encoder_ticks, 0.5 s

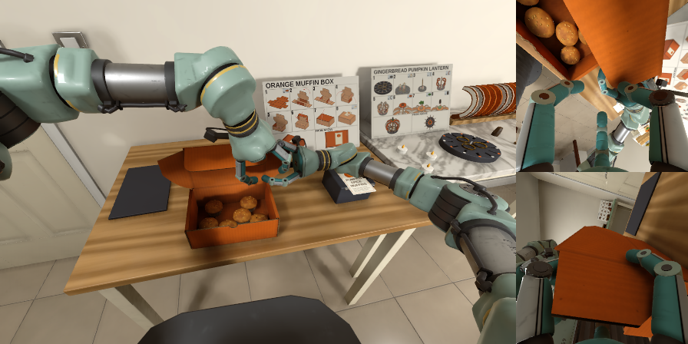R joints 69 44 -79 74 -29 71 -103, 564 -99 162, 0 100 0, -27 0 -96, 69, tips 0 -40 147, 41 24 147, -34 20 147. L joints 112 13 -95 101 -108 77 72, 493 -87 215, 28 -33 -90, 96 9 27, 58, tips 0 35 147, 33 -19 147, -33 -19 147. Torso joints 280. Base. Head -8 40. Camera 111 -14 525, 76 -11 -64, -15 -99 0
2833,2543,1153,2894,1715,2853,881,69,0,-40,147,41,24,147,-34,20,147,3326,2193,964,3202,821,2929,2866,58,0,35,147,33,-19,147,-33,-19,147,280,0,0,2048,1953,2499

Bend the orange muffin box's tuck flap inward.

2835,2543,1161,2878,1701,2873,755,33,0,-26,144,22,13,143,-18,11,143,3403,2301,1003,3169,916,2981,2599,32,0,25,144,20,-11,143,-20,-12,143,281,0,0,2048,1953,2499
